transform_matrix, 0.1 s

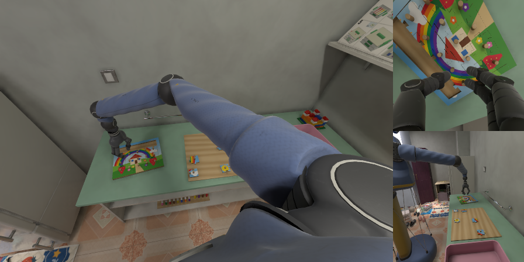R 907 51 78, 2 -1 -100, -60 80 -2, 32, tips 0 -29 176, 15 27 178, -15 25 177. Base. Head -31 45. Camera 129 -44 902, 60 -36 -71, -51 -86 0
matrix: -0.802 -0.597 0.020 0.907 -0.597 0.802 -0.009 0.051 -0.011 -0.019 -1.000 0.078; gripper: 0.032; thumb: 0.000 -0.029 0.176; index: 0.015 0.027 0.178; middle: -0.015 0.025 0.177
base: 0.000 0.000 0.000
head: -0.537 0.786

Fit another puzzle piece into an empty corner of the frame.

matrix: -0.723 -0.690 0.010 0.871 -0.691 0.723 -0.005 0.006 -0.004 -0.011 -1.000 0.078; gripper: 0.026; thumb: 0.000 -0.026 0.176; index: 0.015 0.025 0.177; middle: -0.015 0.023 0.177
